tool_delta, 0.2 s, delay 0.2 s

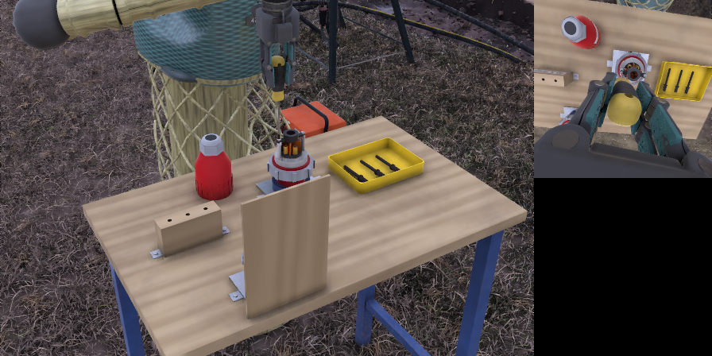R 11 597 1340, 0 100 4, 95 -1 33, 31. Base. Camera 913, -1 54 84, 100 2 0

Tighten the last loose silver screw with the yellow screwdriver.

R498502503497500596491 B500500500
